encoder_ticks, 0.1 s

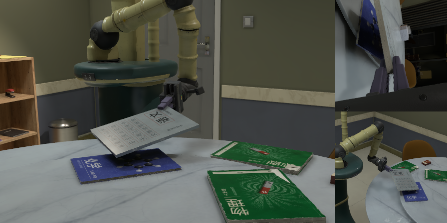R joints -82 65 13 123 -100 90 96, 251 391 109, 97 13 -22, 22 4 97, 9. Torso joints 716. Camera 1279 1058 361, -83 -52 -21, -53 85 -1
1113,2793,2199,3452,913,3077,3136,9,716

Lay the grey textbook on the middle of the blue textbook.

1167,2800,2149,3471,805,3067,3153,0,717
